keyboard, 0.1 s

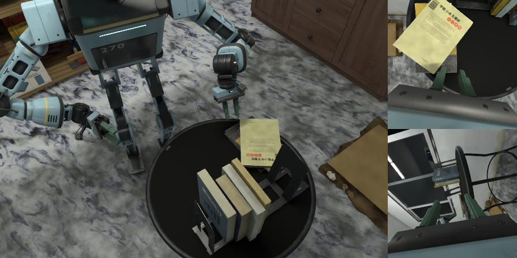R -346 1035 751, 80 0 -60, -1 100 -1, 59. L 119 981 810, 16 91 -39, -93 1 -37, 30. Base. Camera 1100, -2 80 60, 100 3 0

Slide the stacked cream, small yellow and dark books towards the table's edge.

L> d1 f12 s4 x30
